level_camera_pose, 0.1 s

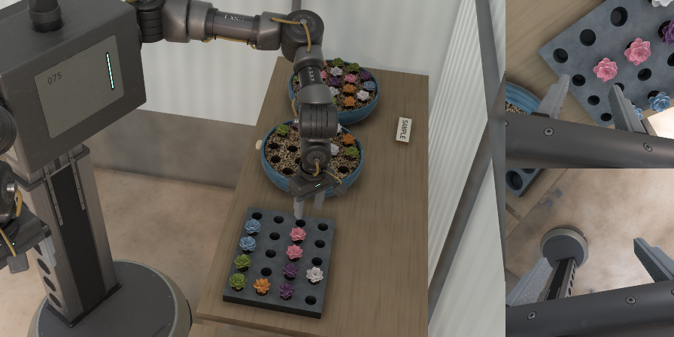R -352 804 588, 0 100 0, -64 0 -77, 110. L 161 1163 1087, 0 100 0, -84 0 -55, 52. Base. Camera 1289, 1 69 73, 100 -2 0
R412701397500600500436500423110 L540791522500600500416500445052 B500500500

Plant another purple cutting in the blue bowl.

L536792507500600500416500445052
